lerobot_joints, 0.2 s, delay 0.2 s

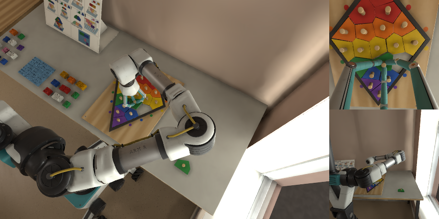R joints 112 42 -105 117 -87 78 10, 459 -83 43, 3 3 -100, -43 -90 -4, 9, tips 0 -12 199, 9 5 199, -9 5 199. Torso joints 201. Base. Camera 207 -473 941, 31 25 -92, 60 -80 -1
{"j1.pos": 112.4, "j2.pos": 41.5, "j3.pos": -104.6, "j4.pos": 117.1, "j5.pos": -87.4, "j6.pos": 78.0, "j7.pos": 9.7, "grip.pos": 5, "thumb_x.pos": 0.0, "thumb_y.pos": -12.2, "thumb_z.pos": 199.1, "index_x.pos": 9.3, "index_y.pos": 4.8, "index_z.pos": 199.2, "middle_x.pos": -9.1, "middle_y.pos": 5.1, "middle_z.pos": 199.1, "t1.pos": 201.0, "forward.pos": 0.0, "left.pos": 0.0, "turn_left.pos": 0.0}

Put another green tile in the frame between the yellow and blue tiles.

{"j1.pos": 111.2, "j2.pos": 41.4, "j3.pos": -105.3, "j4.pos": 117.1, "j5.pos": -88.8, "j6.pos": 77.2, "j7.pos": 9.6, "grip.pos": 0, "thumb_x.pos": 0.0, "thumb_y.pos": -5.4, "thumb_z.pos": 197.1, "index_x.pos": 2.2, "index_y.pos": 0.0, "index_z.pos": 196.2, "middle_x.pos": -1.3, "middle_y.pos": 0.1, "middle_z.pos": 195.7, "t1.pos": 201.0, "forward.pos": 0.0, "left.pos": 0.0, "turn_left.pos": 0.0}
